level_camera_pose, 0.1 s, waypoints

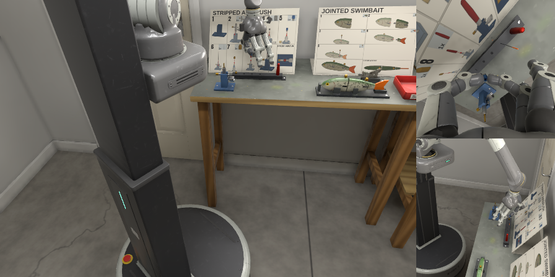R 169 537 1287, 2 100 -3, 48 -4 -88, 5, tips 0 -16 157, 30 97 176, 0 13 160, -30 96 176. Base. Camera 1471, -4 62 79, 100 7 0
R542634572502600497548496412005t500500500i500500500m500500500r500500500 B500500500

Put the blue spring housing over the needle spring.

R541625571503600496560495420000t500504498i500498501m500494497r500499500
